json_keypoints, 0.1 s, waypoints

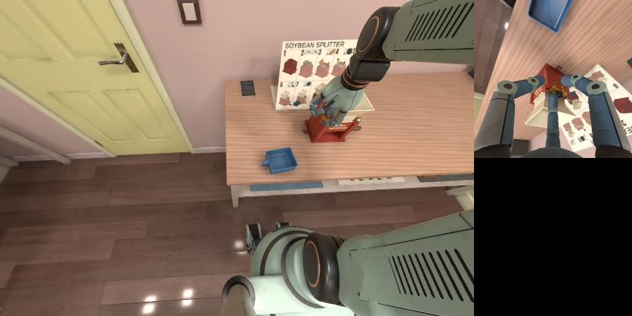R 375 -91 230, 18 -8 -98, 98 12 17, 32, tips 0 -24 146, 21 12 147, -21 12 146. Base. Camera 36 207 620, 46 -2 -89, -5 -100 0
{"arm": {"points": [353.4, -81.4, 347.2, 349.6, -94.1, 225.2, 400.3, -88.2, 234.0], "thumb": [0.0, -23.6, 146.3], "index": [20.8, 11.7, 146.7], "middle": [-20.9, 12.1, 146.3]}, "base": [0.0, 0.0, 0.000]}

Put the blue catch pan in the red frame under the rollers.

{"arm": {"points": [320.4, 13.8, 312.5, 316.6, 13.4, 189.7, 360.9, -12.9, 199.7], "thumb": [0.0, -23.2, 146.0], "index": [20.8, 11.6, 146.8], "middle": [-20.9, 11.6, 146.2]}, "base": [-0.2, 0.0, 0.000]}
